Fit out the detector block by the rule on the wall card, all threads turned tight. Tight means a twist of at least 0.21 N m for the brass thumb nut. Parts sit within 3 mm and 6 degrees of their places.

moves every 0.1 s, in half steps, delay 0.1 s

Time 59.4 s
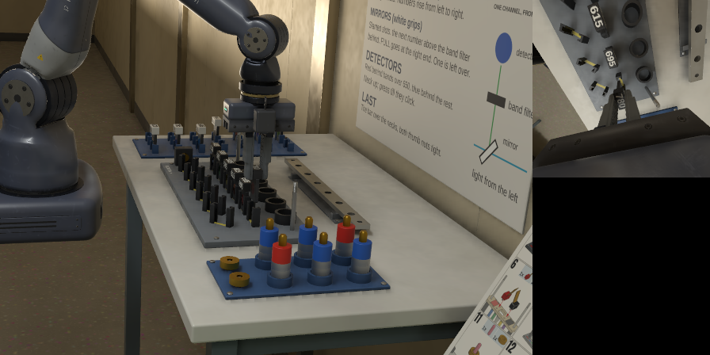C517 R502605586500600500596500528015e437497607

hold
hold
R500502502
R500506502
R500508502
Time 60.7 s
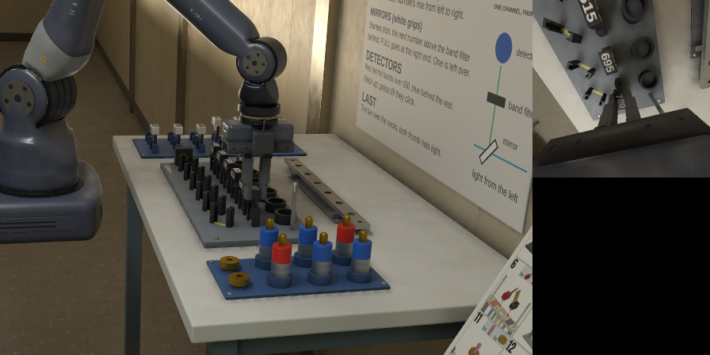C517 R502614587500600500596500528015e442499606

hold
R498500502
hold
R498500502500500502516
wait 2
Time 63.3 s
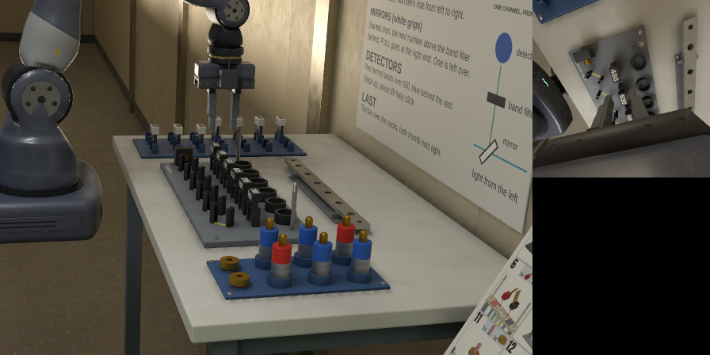C517 R483601654500600499596500528031e422492627

R470500607502500500500
R470500607
R470500607
R472502605
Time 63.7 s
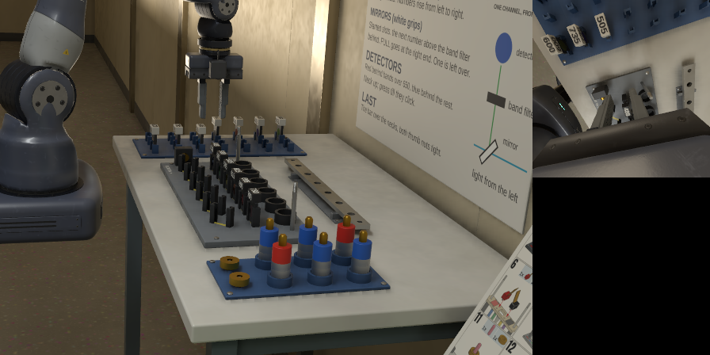C517 R477601678500600499596500528031e423494635

R472506601
R478524583
R483540560
R493538530
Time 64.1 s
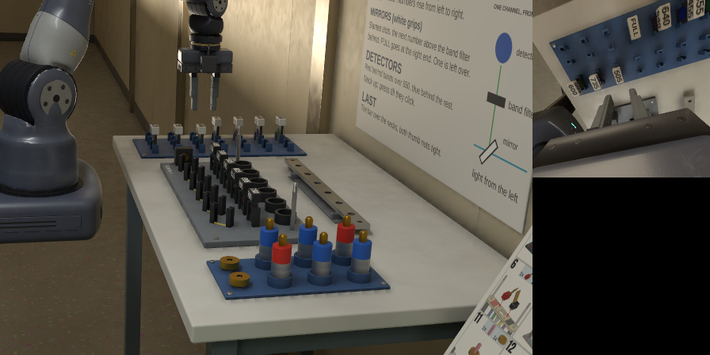C517 R471603699500600499596500528031e426497646

R496528510
R498514500
hold
hold
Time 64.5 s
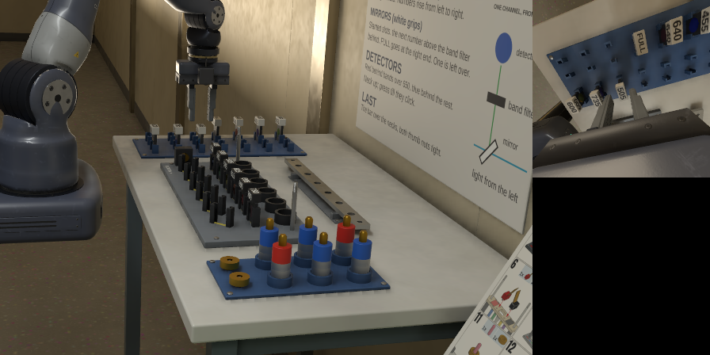C517 R470609703500600499596500527031e428500651

hold
hold
hold
R502498496
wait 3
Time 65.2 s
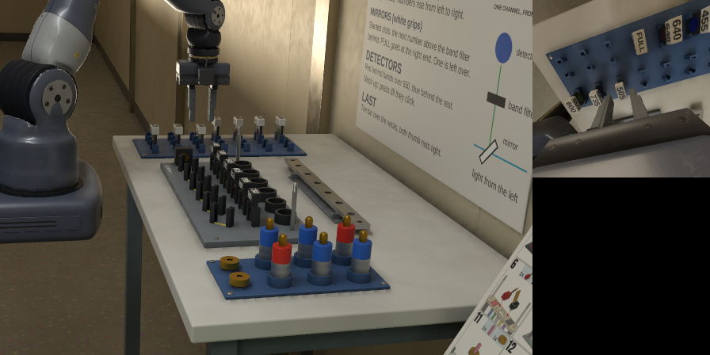C517 R470609703500600500596500528031e428500651

R500514498502498500500
R500530496
R500534496
R500528498
R500518498
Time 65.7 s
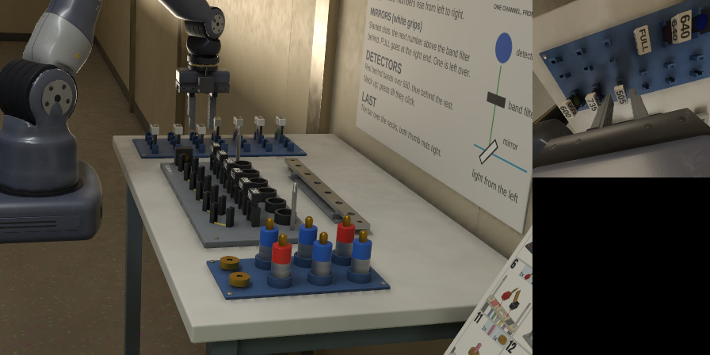C517 R470614702500600500596500528031e430501653

hold
hold
R500498498500500498469
hold
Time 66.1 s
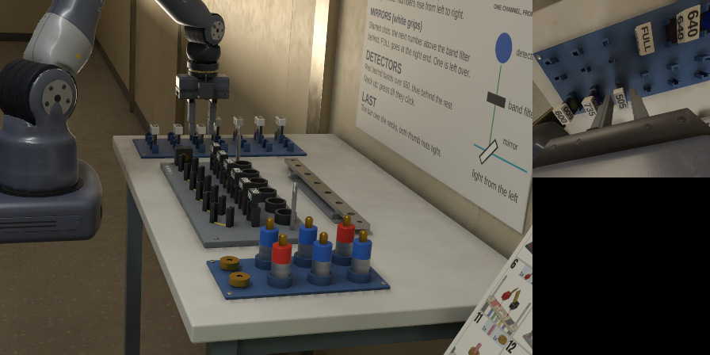C517 R470617702500600500596500528031e431502654

hold
hold
hold
hold
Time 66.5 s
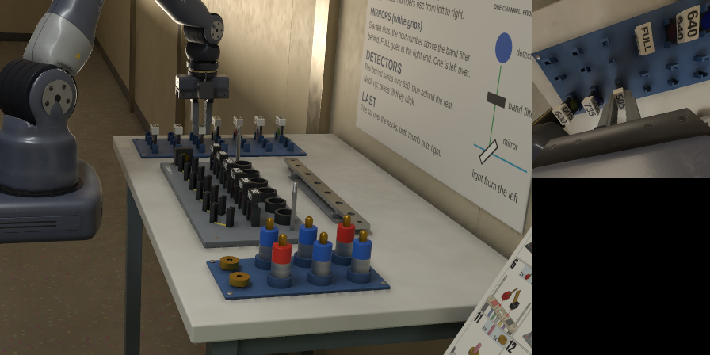C517 R470617702501600500596499528015e431502654

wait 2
R500478498
R500454498
R498428498500494500500
R498414492500486502500
R499412474500476502500
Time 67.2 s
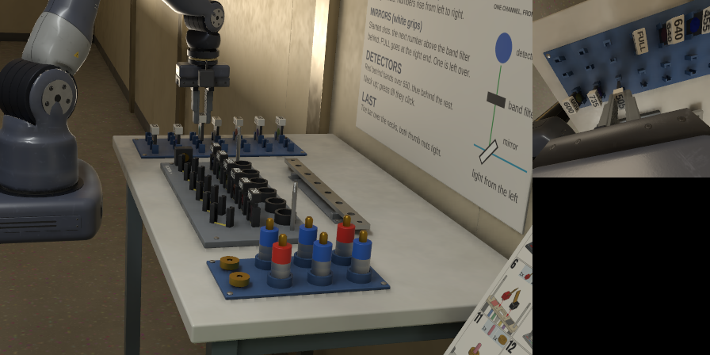C517 R470608702501600500595499530015e428499650

R499422454500468500500
R496448432500466500500
R496472414498466500500
R496490404498464500500
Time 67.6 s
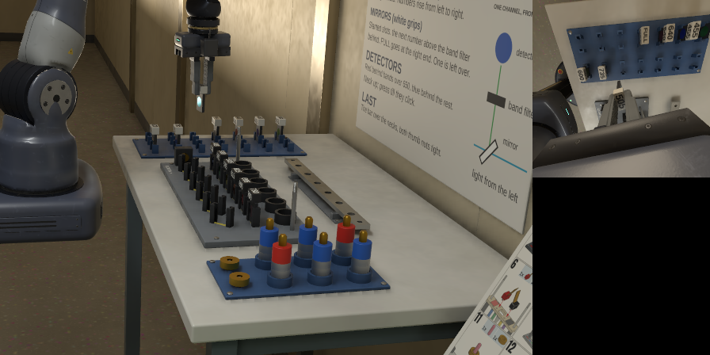C517 R470592694500600501587499550015e420493638

R496496404498464500500
R496498402498464500500
R496502404498466500500
R496516406498466500500
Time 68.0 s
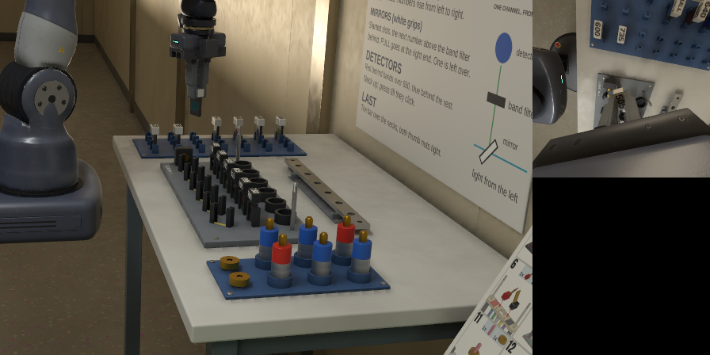C517 R469591673500600501570500571015e412490626

R496530416498466500500
R499546442498474500500
R499556464500482500500
R500546484
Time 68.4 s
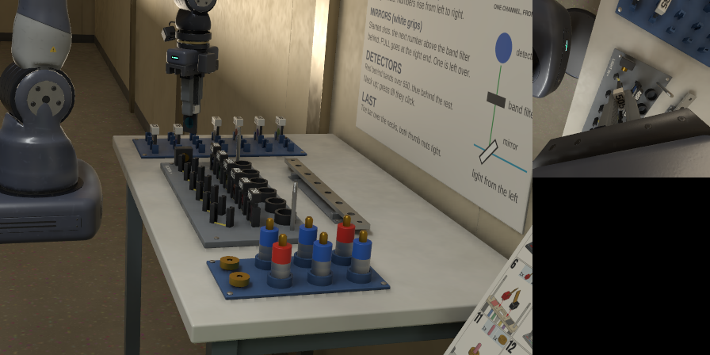C517 R468597656500600500551500586015e409490622

R500530494
R500512500
R500504500
hold
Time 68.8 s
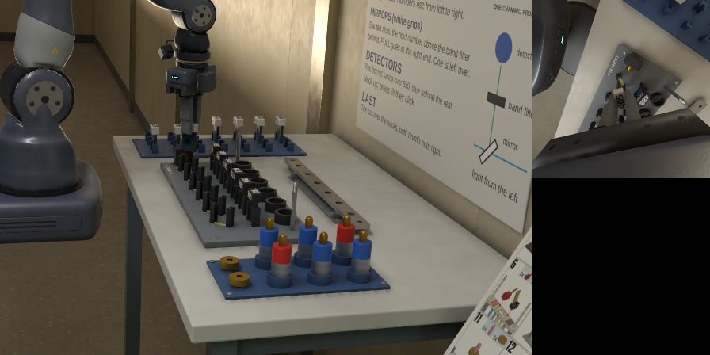C517 R468604654500600500548500588015e412490624

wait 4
R500500500
hold
hold
hold
R500504500
R500510500
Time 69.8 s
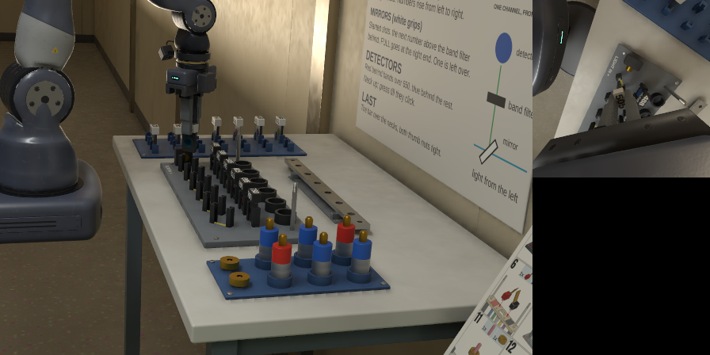C517 R468605654500600500548500587015e413490624

R498518500
R498524498
R500532498
R500538500
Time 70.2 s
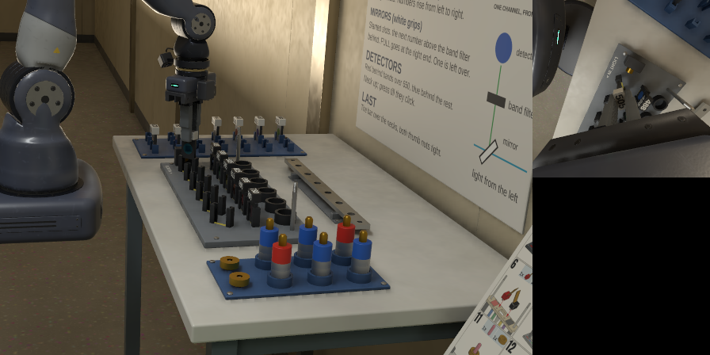C517 R468609654500600500548500587015e415491625

R500532500
R500522498
R498510498
hold
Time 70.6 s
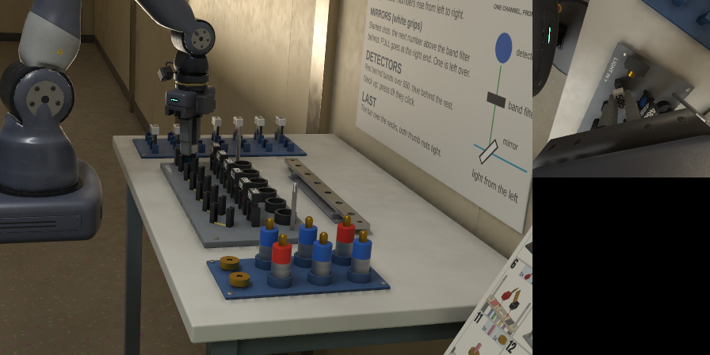C517 R468615654500600500549500587015e421492628

hold
R500500500500500500516
hold
hold
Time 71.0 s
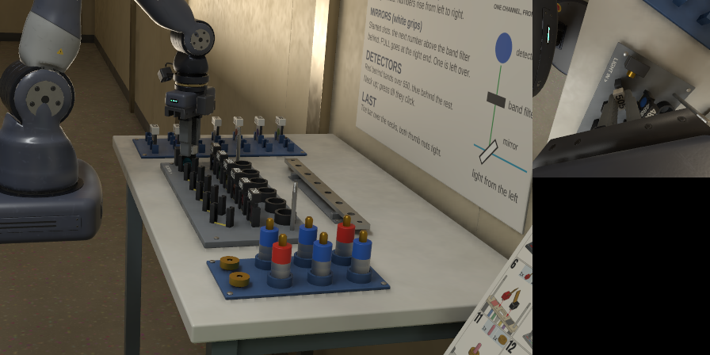C517 R468616654500600500549500587020e421492628

hold
hold
hold
hold
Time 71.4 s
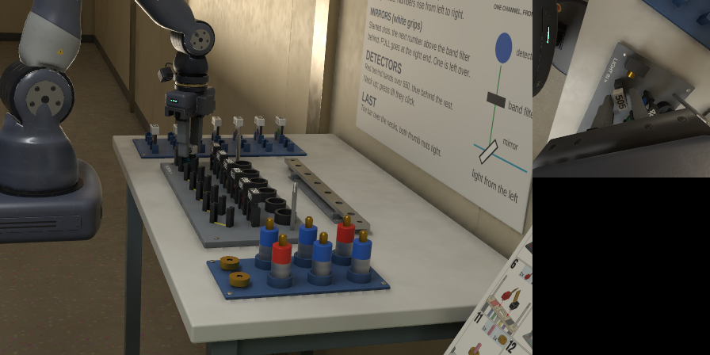C517 R468616654500600500549500587031e421492628

hold
R500478498
R500454502
R510434518500504500500
R523430539500512500500
R539452565500520500500
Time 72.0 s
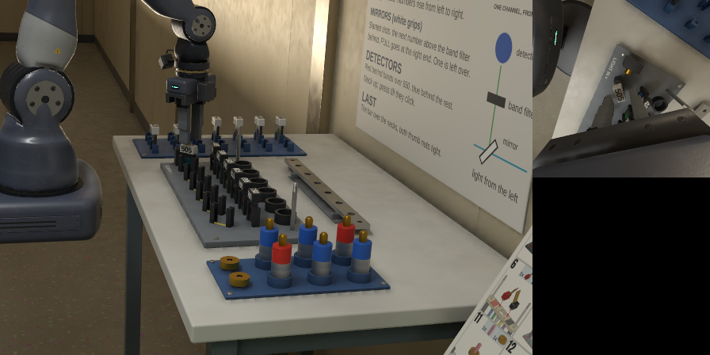C517 R469607656500600500549500587031e415491626

R548484583500524500500
R554500593500526500500
R554502593500526500500
R554500591502526500500
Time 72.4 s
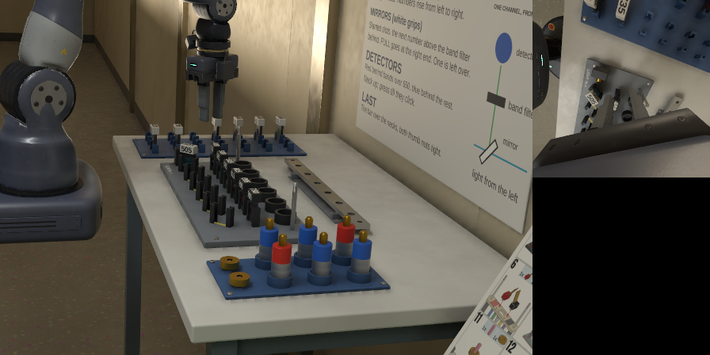C517 R479601673500600500563500577031e423493633

R554500593502526500500
R552500591502526500500
R554500593502526500500
R554500591502526500500
